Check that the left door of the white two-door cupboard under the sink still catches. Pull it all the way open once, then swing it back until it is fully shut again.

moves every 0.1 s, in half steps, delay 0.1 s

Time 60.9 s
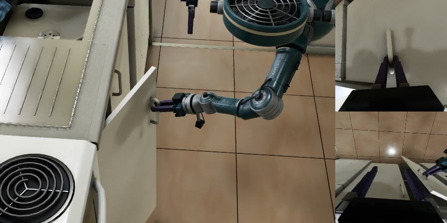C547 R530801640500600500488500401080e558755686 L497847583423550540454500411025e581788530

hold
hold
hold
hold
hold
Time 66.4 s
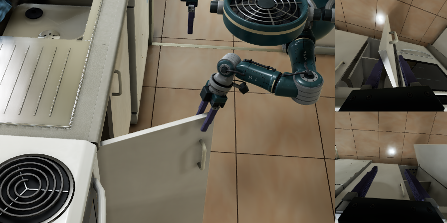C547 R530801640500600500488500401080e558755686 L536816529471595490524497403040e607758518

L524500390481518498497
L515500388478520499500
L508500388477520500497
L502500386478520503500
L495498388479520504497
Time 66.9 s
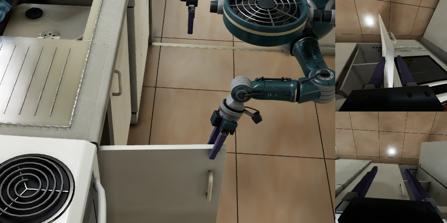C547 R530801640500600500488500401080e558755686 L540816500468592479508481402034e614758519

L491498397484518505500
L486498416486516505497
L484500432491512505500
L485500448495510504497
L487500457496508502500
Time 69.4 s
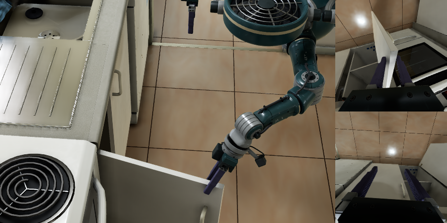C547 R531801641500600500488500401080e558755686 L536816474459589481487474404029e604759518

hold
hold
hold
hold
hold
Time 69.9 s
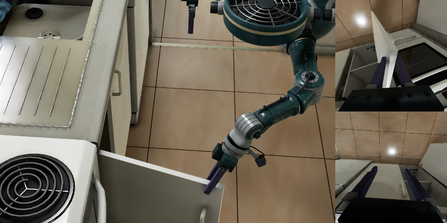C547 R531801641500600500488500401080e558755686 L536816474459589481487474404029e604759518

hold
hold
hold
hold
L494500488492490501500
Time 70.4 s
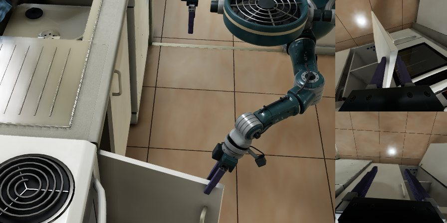C547 R531801641500600500488500401080e558755686 L536816474459589481487474404029e604759518

L500500503492486501500
L508500532494484501500e538498499
L516500568501482498500e546498503
L518502595506480495500
L515502605512480494500
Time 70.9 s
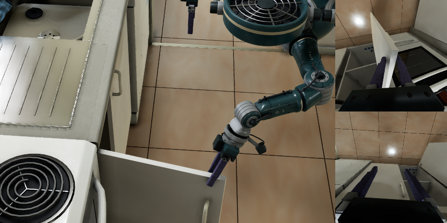C547 R530801640500600500488500401080e558755686 L539816485464590475499473404029e613758518

L509502610516480495497
L502502612520480497497
L495502615521480499497
L492502615521480499497
L485502612520482500497
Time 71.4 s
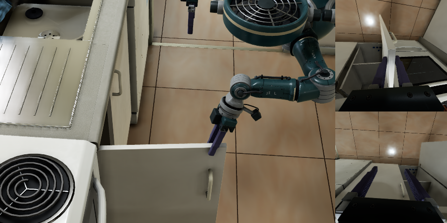C547 R530801640500600500488500401080e558755686 L540816514471594484516488402022e612757518

L485502589514486501497
L491502544507492500497
L499500512503498500497
L501500498500500500497
L499500504500498500497
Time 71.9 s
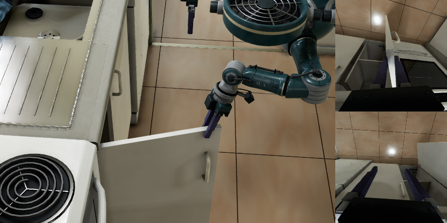C547 R530801640500600500488500401080e558755686 L537816525471595488522495403019e609758518

L498500516502496501497
L493500535504494501500
L484502561506492502497
L472502582506490502497
L463502595503490500497
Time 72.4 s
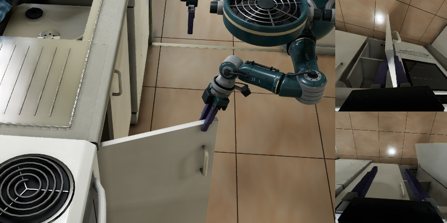C547 R530801640500600500488500401080e558755686 L534816536470595490529499404019e602759518

L453502600503490500500
L443502600504490501500
L438502596503492502506
L431502593504494505506
L425502588504494505506e408506561
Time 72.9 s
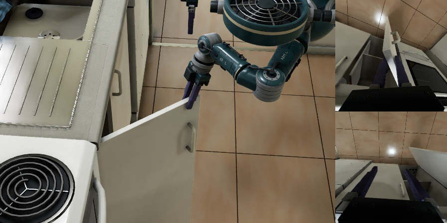C547 R530801640500600500488500401080e558755686 L521816560475596485543497410023e573763528

L418502583502496507506
L413502580502496507506
L411502573502496507506
L409502566501498508506
L411504557501498508506
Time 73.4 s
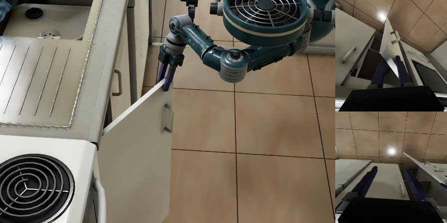C547 R530801640500600500488500401080e558756686 L500816579478596483555498416028e552764550

L420504545500502507524
L442504529500506507500
L465494513500504507500
L484484505
L494466501500504503500
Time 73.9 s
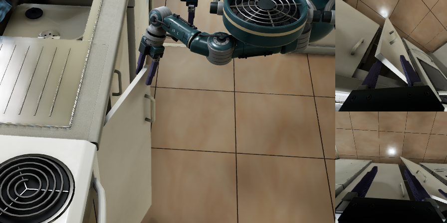C547 R530801640500600500488500401080e558756686 L488815586475595483556499417052e547763564

L498444499499508502500
L504434495499514502500
L513448490499524504500
L526472482498532506500
L538496476497536508500e530498425
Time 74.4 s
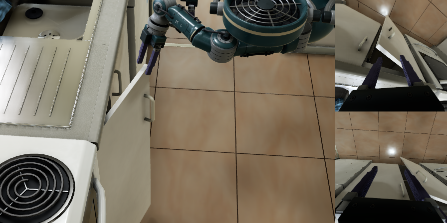C547 R530801640500600500488500401080e558756686 L490803584469594486541500409052e550758557

L541512476497536508500e534508426
L537522478497536508500e537518432
L525530481497534510500e539522442
L510536487497534513500e537522452
L496544492499532517500e532520462
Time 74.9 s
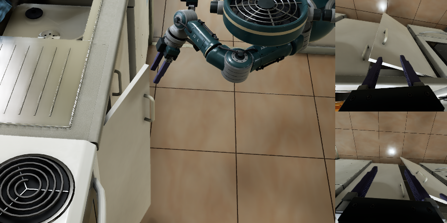C547 R530801640500600500488500401080e558755686 L498808579457590495510500400052e559762540

L488554496500530520500
L478556499500524523500
L460550502502518524500
L447540507503512522500
L440532509502506524500
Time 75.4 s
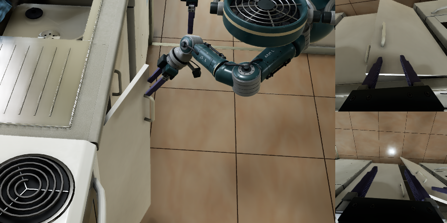C547 R530801640500600500488500401080e558756686 L490822579440580506490500401052e564769535

L439524511504500528500
L433520514504498531500
L431518518504498531500
L427514520504498531500
L427510520502500527500
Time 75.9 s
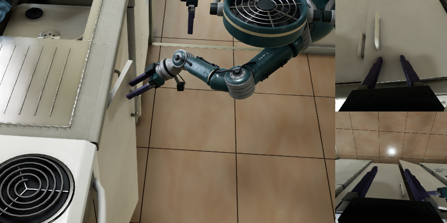C547 R530801640500600500488500401080e558756686 L473827583422562508489500401052e560778542

L429506516501500518500
L439502511503498510500
L450500507502498504500
L461498505e480492540
L469498504
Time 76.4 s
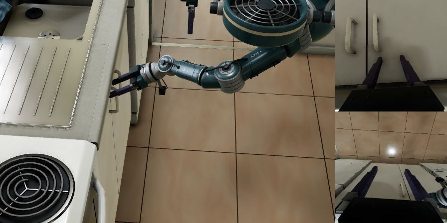C547 R530801640500600500488500401080e558756686 L458828586417555509489500401052e554780554

L478498503
hold
L497500500
hold
L500500500
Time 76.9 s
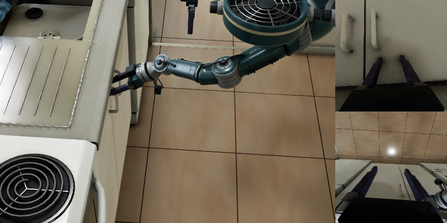C547 R530801640500600500488500401080e558755686 L456828586417555509489500401052e553780556

hold
hold
L510500500500500500528
L524500498
L546500495
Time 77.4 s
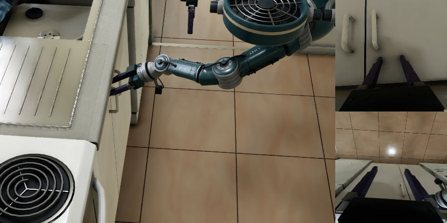C547 R530801640500600500488500401080e558755686 L459828586417555509489500401052e555780553

L565500494
L575500494
L572500495
L554500496
L534500498
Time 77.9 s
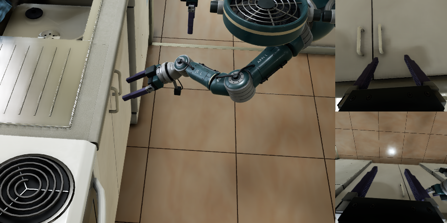C547 R530801640500600500488500401080e558755686 L475828585417555509489500401080e563782541

L516500499
hold
hold
hold
hold
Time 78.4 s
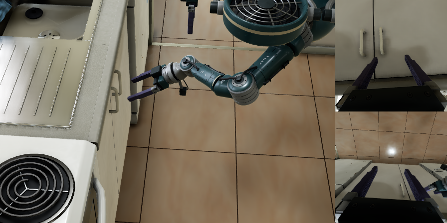C547 R530801640500600500488500401080e558755686 L477828584417555509489500401080e565782540

L500500500
hold
hold
hold
hold
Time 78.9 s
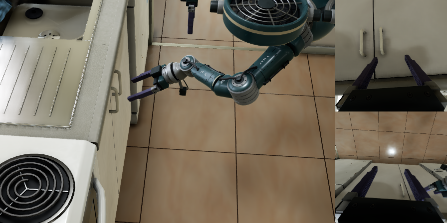C547 R530801640500600500488500401080e558755686 L477828584417555509489500401080e565782540

hold
hold
hold
hold
hold
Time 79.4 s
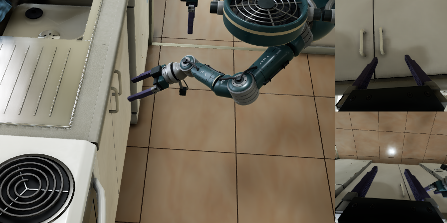C547 R530801640500600500488500401080e558755686 L477828584417555509489500401080e565782540

hold
hold
hold
hold
hold
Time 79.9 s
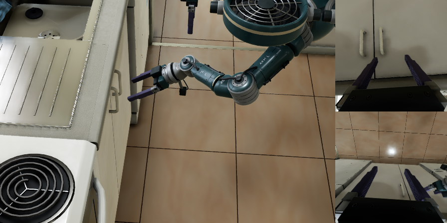C547 R530801640500600500488500401080e558755686 L477828584417555509489500401080e565782540

done
